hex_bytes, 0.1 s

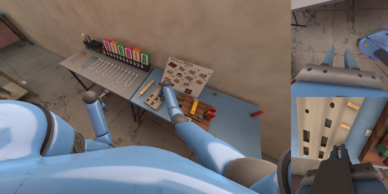R 160 802 482, 0 100 0, 99 0 -14, 14. L -322 672 337, -8 97 23, 69 22 -69, 34. Base. Camera 869, 0 84 54, 100 0 0

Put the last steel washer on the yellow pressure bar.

7AB8D77697F27F97D8FFD800800800800800800A2E800800800
